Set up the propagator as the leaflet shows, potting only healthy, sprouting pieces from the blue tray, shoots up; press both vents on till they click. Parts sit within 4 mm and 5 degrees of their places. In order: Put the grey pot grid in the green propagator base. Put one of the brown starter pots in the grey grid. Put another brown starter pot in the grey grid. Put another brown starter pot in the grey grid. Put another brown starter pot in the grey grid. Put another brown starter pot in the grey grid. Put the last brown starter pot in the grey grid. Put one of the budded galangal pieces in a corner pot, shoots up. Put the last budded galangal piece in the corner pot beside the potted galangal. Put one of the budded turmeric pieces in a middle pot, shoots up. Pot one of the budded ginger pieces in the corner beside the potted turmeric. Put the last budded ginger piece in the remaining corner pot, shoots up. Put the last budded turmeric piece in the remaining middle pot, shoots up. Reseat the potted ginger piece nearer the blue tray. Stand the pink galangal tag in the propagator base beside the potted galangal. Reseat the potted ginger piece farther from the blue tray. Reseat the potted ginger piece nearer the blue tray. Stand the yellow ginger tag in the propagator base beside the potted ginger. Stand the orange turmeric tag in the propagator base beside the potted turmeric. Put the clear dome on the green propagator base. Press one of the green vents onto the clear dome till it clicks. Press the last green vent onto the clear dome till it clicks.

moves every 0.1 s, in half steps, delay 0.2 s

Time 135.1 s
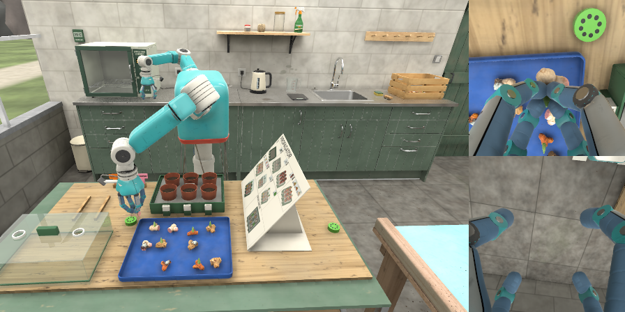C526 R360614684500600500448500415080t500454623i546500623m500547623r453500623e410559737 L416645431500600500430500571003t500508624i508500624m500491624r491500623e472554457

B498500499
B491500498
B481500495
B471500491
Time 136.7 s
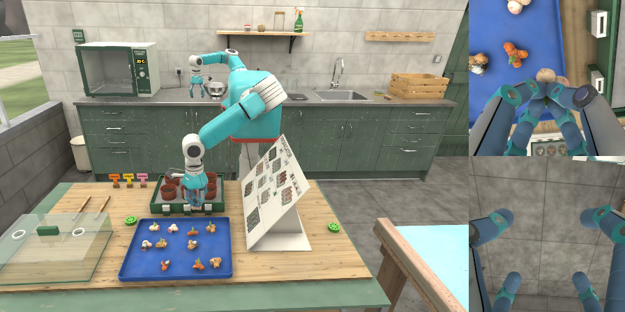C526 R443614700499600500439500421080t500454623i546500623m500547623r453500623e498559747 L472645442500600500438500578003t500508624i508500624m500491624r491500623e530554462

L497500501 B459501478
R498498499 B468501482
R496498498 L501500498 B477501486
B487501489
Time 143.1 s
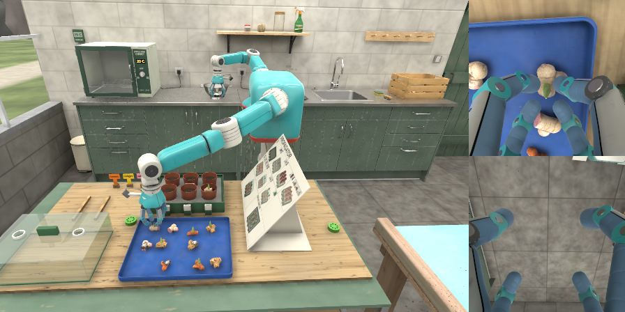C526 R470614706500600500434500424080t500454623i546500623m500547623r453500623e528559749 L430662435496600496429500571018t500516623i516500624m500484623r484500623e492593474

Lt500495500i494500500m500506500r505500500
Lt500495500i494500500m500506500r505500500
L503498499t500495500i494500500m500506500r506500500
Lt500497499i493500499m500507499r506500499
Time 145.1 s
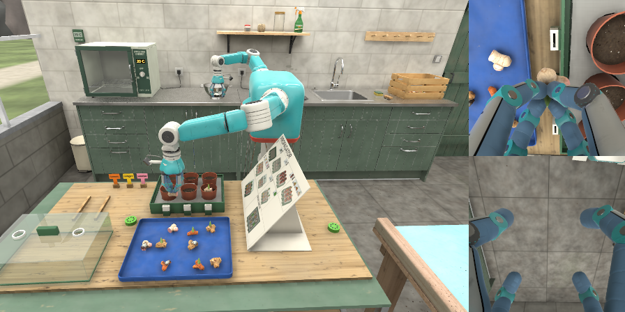C526 R470614706500600500434500424080t500454623i546500623m500547623r453500623e528559749 L447640461496600495427501569004t500509624i508500624m500492624r490500623e520570461

L569492604503496499500
L567492603
L566496600
L560502590502498501500
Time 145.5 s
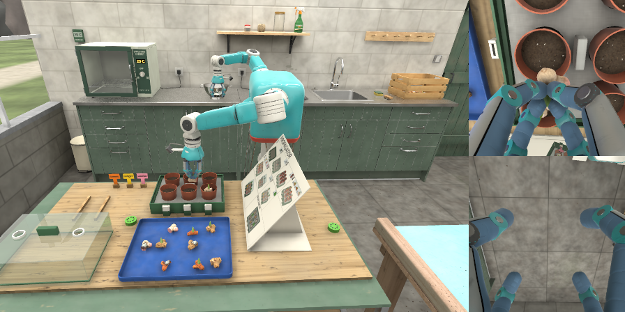C526 R470614706500600500434500424080t500454623i546500623m500547623r453500623e528559749 L462638484496600495426500567004t500509624i508500624m500492624r490500623e528563460

L544514565
L526526537
L512522516
L504508505501500498500
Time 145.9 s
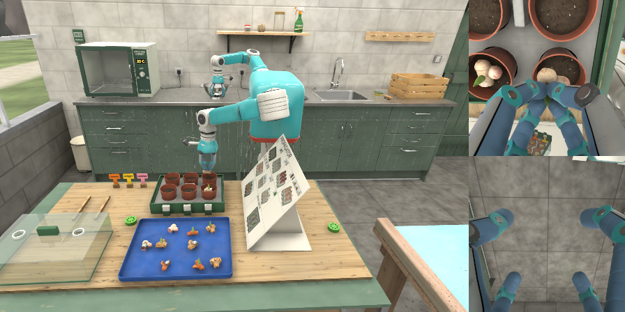C526 R470614706500600500434500424080t500454623i546500623m500547623r453500623e528559749 L472642498496600495425500567004t500509624i508500624m500492624r490500623e529563460

L502498501
hold
L500498500
L500514500
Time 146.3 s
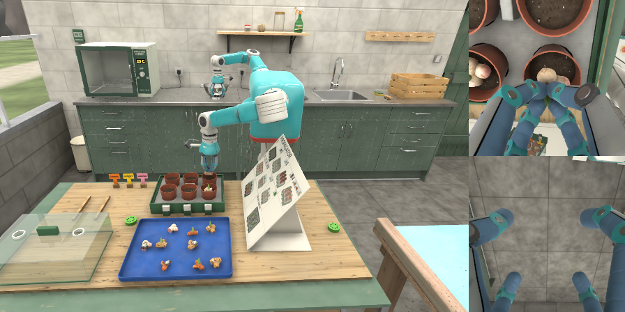C526 R470614706500600500434500424080t500454623i546500623m500547623r453500623e528559749 L473643499496600496425500567004t500509624i508500624m500492624r490500623e528564460

L500530500502502501500
L501532498
L500524500
L502512501
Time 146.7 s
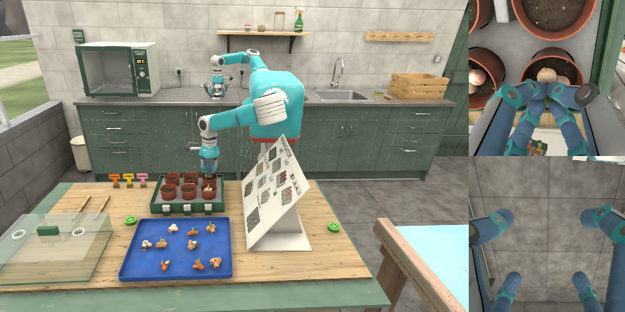C526 R470614706500600500434500424080t500454623i546500623m500547623r453500623e528559749 L472648499496600496426499567004t500509624i508500624m500492624r490500623e527566460

hold
L503500499i494501497m500506497
hold
Li495501498m500505498r505501498
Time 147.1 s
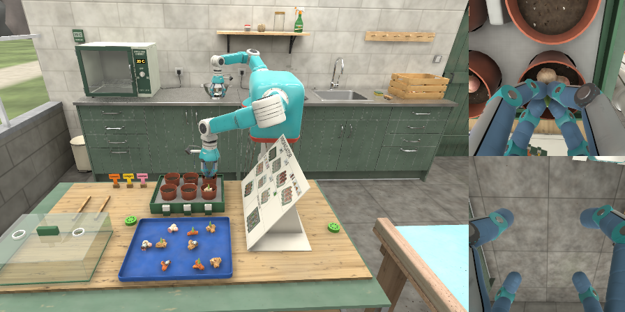C526 R470614706500600500434500424080t500454623i546500623m500547623r453500623e528559749 L472650499496600496426499567004t500509624i508500624m500492624r491500623e526567460

Lt500498499i498500499m500502499r502500499
L501498498t500501500i501500500m500499500r499500500
Lt500502500i502500500m500498500r498500500
L500496500t500503500i503500500m500497500r497500500
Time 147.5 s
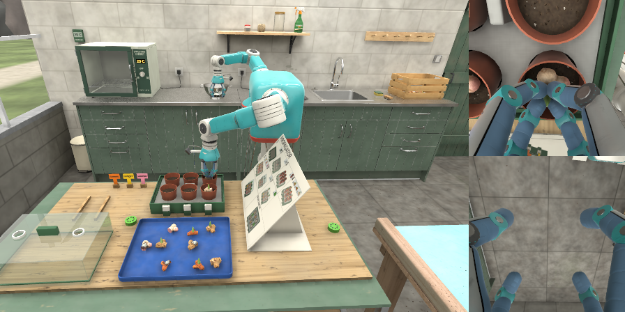C526 R470614706500600500434500424080t500454623i546500623m500547623r453500623e528559749 L472650499496600496426499567005t500509624i509500624m500491624r490500623e526567460

L500484500t500504500i504500500m500496500r495500500
L500470500t500510500i511500500m500490500r490500500
L500452488500510500500t500510500i511500500m500489500r491500500
L497440471500522500500r493500500
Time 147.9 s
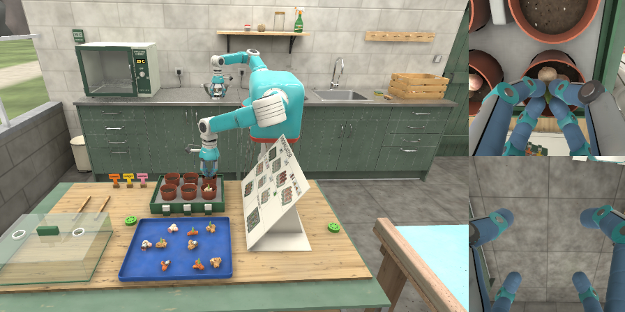C526 R470614706500600500434500424080t500454623i546500623m500547623r453500623e528559749 L472647499496600496426499567014t500514624i513500624m500487624r485500623e527566460

L494452435499540497500m500495500
L489476398499558497500
L485496378500566496500i501500499
L485508373500568496500
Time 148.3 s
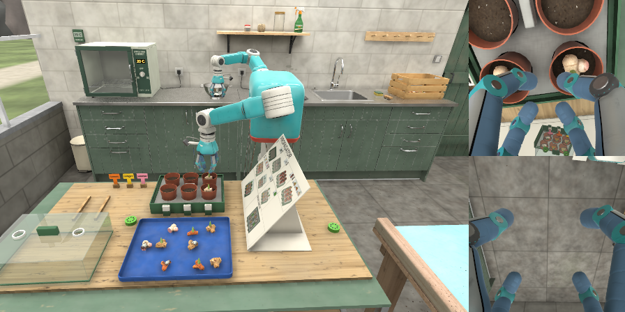C526 R470614706500600500434500424080t500454623i546500623m500547623r453500623e528559749 L471638485496600497448501586030t500522624i521500624m500478624r479500623e535559461

L487514374499570497500
L487514374501570498500
L487516377501570498500
L487520377499570497500
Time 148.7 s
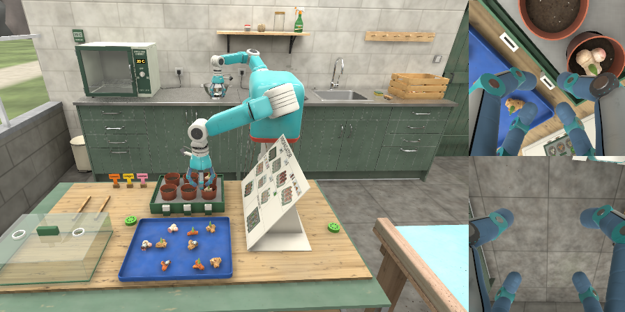C526 R470614706500600500434500424080t500454623i546500623m500547623r453500623e528559749 L467640457498600499497501600030t500522624i522500623m500478624r479500623e535560461

L487536390499568497500e457542495
L490554406501564498500e451548498
L492556439500544500500
L497550471498522499500
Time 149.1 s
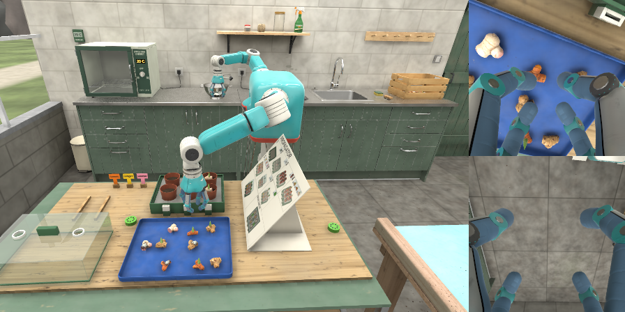C526 R470614706500600500434500424080t500454623i546500623m500547623r453500623e528559749 L465649433500600501546499589030t500522624i522500623m500478624r479500623e526569460

L500530491
hold
L503498499499500502500
hold
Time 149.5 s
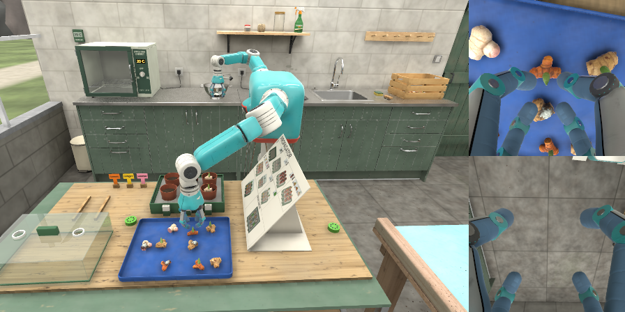C526 R470614706500600500434500424080t500454623i546500623m500547623r453500623e528560749 L464656429501600501554499584030t500522624i522500623m500478624r479500623e522574460

hold
L499516502500498500500t500496499i498500500m500504499r502500500
L498534504500496500500t500494499i496500500m500506499r505500500
L499538502500496500500t500494500m500506500
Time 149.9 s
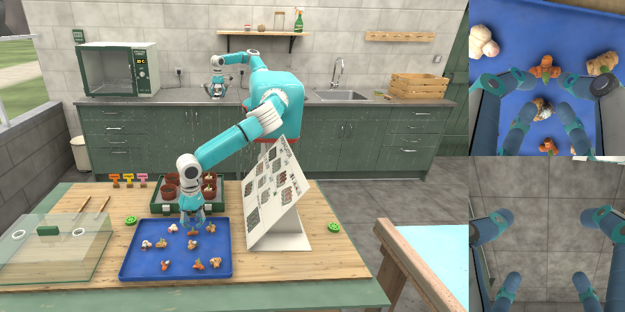C526 R470614706500600500434500424080t500454623i546500623m500547623r453500623e528560749 L464658429500600500554500584029t500521623i522500623m500478623r479500623e522575460

L500528500500496500500t500495500i496500500m500505500r505500500
L500514500t500496500i496500500m500505500r505500500
Lt500495500i496500500m500505500r505500500
L502498501t500495500i496500500m500505500r505500500
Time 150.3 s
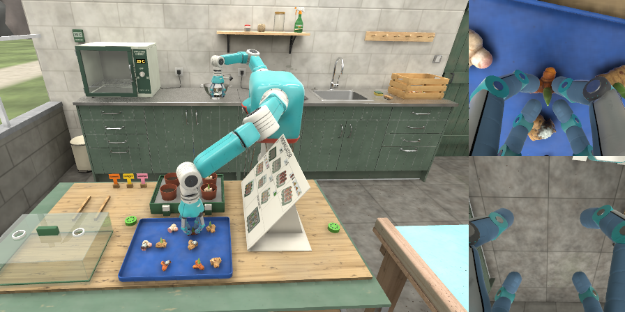C526 R470614706500600500434500424080t500454623i546500623m500547623r453500623e528560749 L464664430500600501552499586016t500514623i517500623m500485623r484500623e520578460

Lt500495500i495500500m500505500r506500500
Lt500495500i495500500m500506500r506500500
Lt500495500i495500500m500506500r506500500
Lt500500499i495500500m500501499r502500499
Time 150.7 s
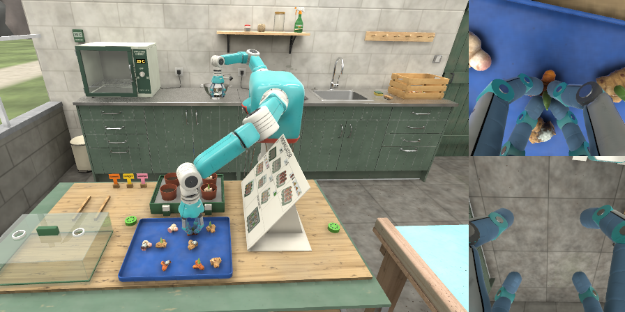C526 R470614706500600500434500424080t500454623i546500623m500547623r453500623e528560749 L464664430500600500552500586006t500509624i512500623m500490624r489500624e520578460

Lt500501499i495500500r501500499
Li495500500
Lt500494498i496500498m500508497r508500497
L502492501i495500496m500509497r509500496
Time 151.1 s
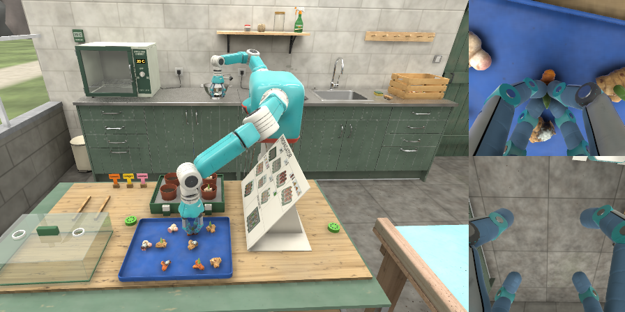C526 R470614706500600500434500424080t500454623i546500623m500547623r453500623e528560749 L464664430500600500552500586007t500510623i509500624m500489624r490500624e520578460

L499464506
L497432519499502502500
L492418553500506500500m500508496
L487422586500508500500
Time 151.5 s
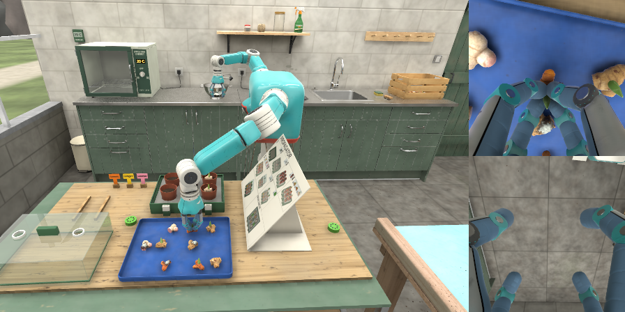C526 R470614705500600501434500424080t500454623i546500623m500547623r453500623e528560749 L463657432500600500552500585004t500508624i509500623m500491624r491500624e523574459

L482438609500510500500i496500498
L481458619500510500500
L479468623500508500500
L478470625501508498500
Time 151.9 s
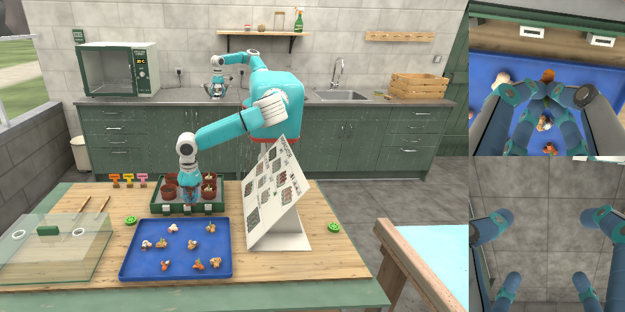C526 R470614706500600500434500424080t500454623i546500623m500547623r453500623e528560749 L460644454500600500558501581004t500508624i509500623m500491624r491500624e527566460

L479472627503510499500
L480476624502508501500
L481488619500508500500
L483504607500508500500e446520512
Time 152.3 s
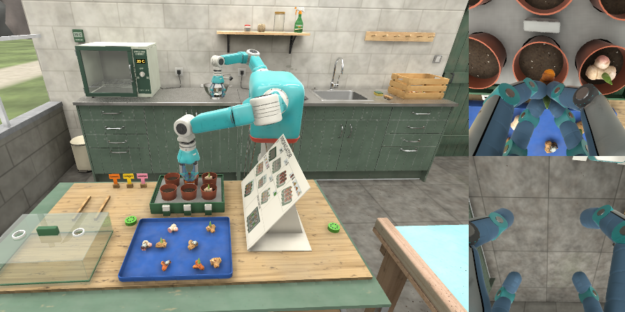C526 R470614706500600500434500424080t500454623i546500623m500547623r453500623e528560749 L455638482500600500563500577004t500508624i509500623m500491624r491500624e522567461

L489524571503506499500t500495497m501509495
L496534532
L502526508
Lm501509496
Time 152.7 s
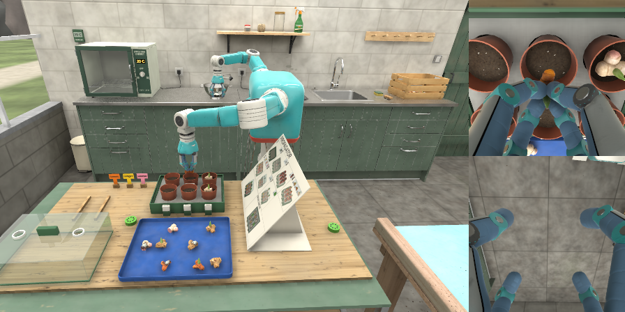C526 R470614706500600500434500424080t500454623i546500623m500547623r453500623e528560749 L452643498500600500567500575004t500508624i509500623m500491624r491500624e513572463

L502498501
hold
L500500500
L501516498
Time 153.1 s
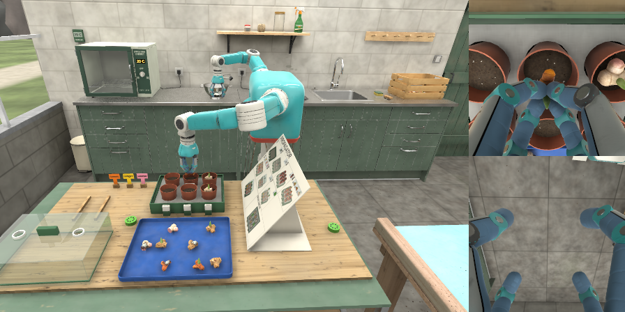C526 R470614706500600500434500424080t500454623i546500623m500547623r453500623e528560749 L452644498500600501567499575004t500508623i509500623m500491624r491500624e512572463

L503530499
L504530500
L502522501
L503512499
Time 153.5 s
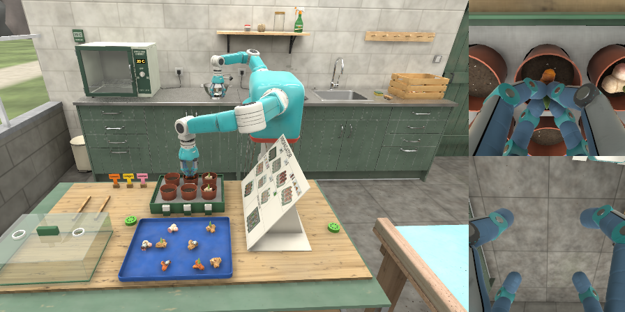C526 R470614706500600500434500424080t500454623i546500623m500547623r453500623e528560749 L452650498500600501567499575004t500508623i509500623m500491624r491500624e511574463

hold
hold
hold
L500498500t500497499i498500499m501505498r504500498
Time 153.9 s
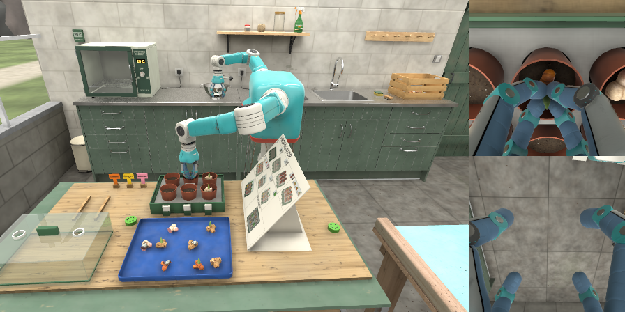C526 R470614706500600500434500424080t500454623i546500623m500547623r453500623e528559749 L452651498500600501567500575003t500508623i509500623m500491624r491500624e511575463

Lt500500501i499500500m500501500r500500501
L500496500t500502500i502500500m500498500r498500500
L503494499t500503500i503500500m500497500r497500500
L503482499t500504499i504500499m500496499r496500499
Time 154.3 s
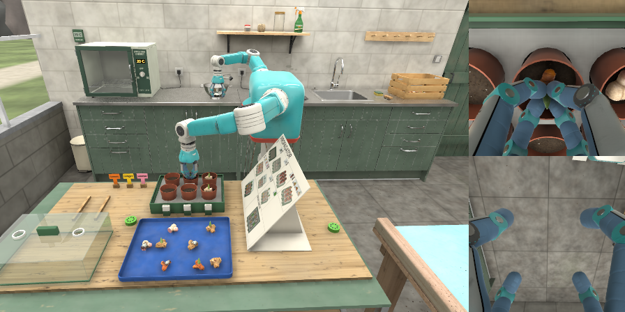C526 R470614706500600500434500424080t500454623i546500623m500547623r453500623e528560749 L452651498500600501567499575006t500509624i510500623m500490625r490500625e511575463

L500468496t500507499i508500500m500492499r492500499
L501456482t500510499i511500500m500489499r489500499
L502454462i509500501r491500500
L501464432497500501500m500494500r495500500
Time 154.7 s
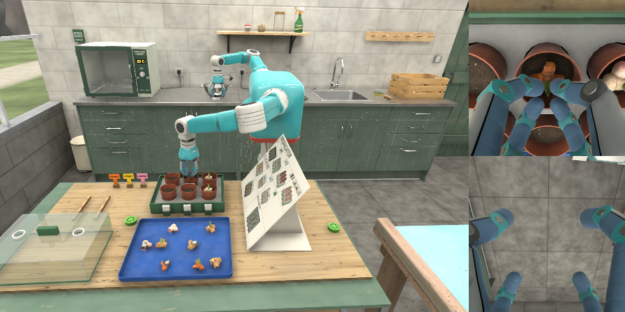C526 R470614706500600500434500424080t500454623i546500623m500547623r453500623e528560749 L452645496500600501567499575019t500516623i516500623m500484623r483500623e513572462

L499480413
L502492426
L502496446
L502496471
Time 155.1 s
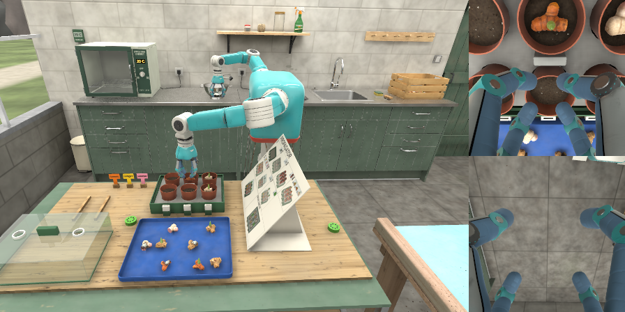C526 R470614705500600500434500424080t500454623i546500623m500547623r453500623e528560749 L452640481500600500567500575030t500521623i521500623m500478623r478500623e519569461

hold
hold
hold
hold
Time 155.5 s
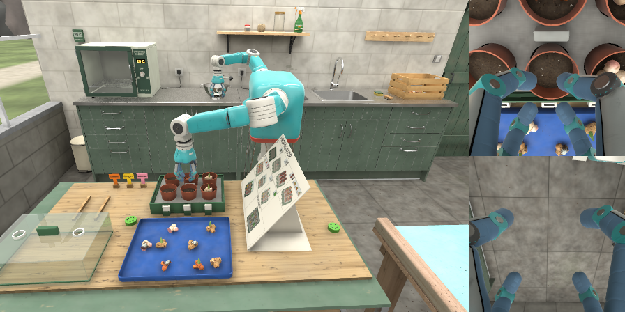C526 R470614706500600500434500424080t500454623i546500623m500547623r453500623e528560749 L453640477500600500567500575030t500521623i522500623m500478623r478500623e520568461

hold
L500498500 B507500504
B519500512
B532501522
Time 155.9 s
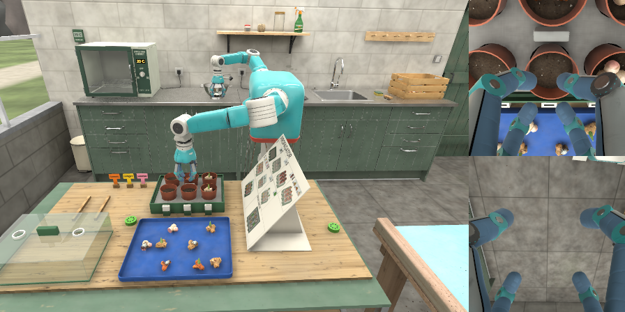C526 R470613705499600500435500424080t500454623i546500623m500547623r453500623e526560749 L452640477500600499566501575030t500521623i522500623m500478623r478500623e519568461

R488502498 B543501530
L496502498 B551501536
B557501540
B561503539
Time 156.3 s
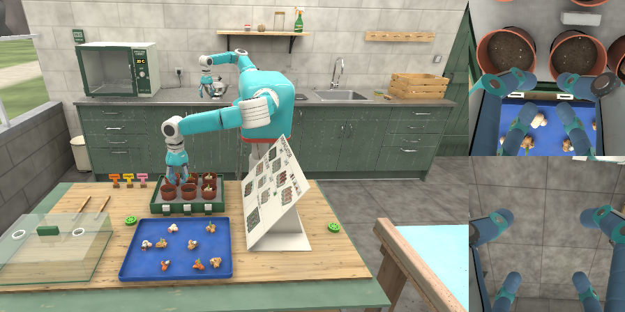C526 R443614698500600500441500419080t500454623i546500623m500547623r453500623e497560746 L444640469500600499560500580030t500521623i522500623m500478623r478500623e513568459

B560504538
B555503534
B549504524
B538505513
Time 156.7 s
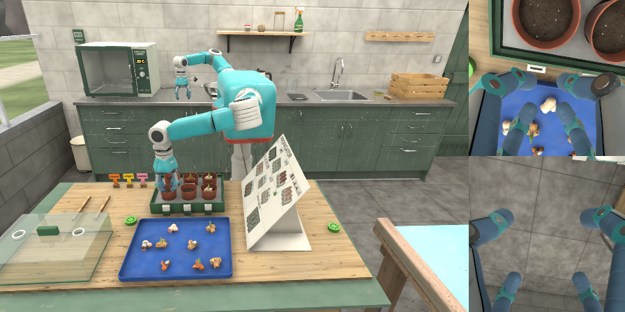C526 R405614683500600500452500412080t500454623i546500623m500547623r453500623e453560739 L437641456500600499549500587030t500521623i522500623m500478623r478500623e507568455

R508494502 L504496502 B526506503
B513507490
L505494503
hold
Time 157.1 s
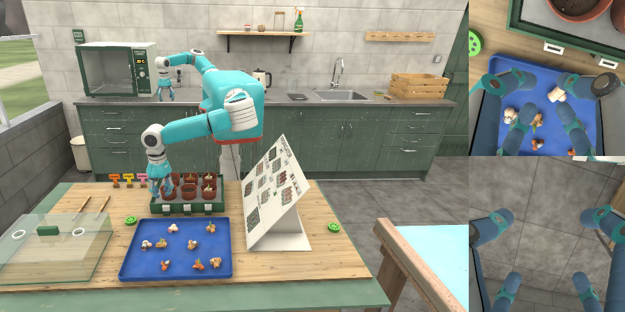C526 R389614677500600501456501410080t500454623i546500623m500547623r453500623e435559734 L431641451500600500545500589030t500521623i522500623m500478623r478500623e502568454

R503498499
hold
hold
hold
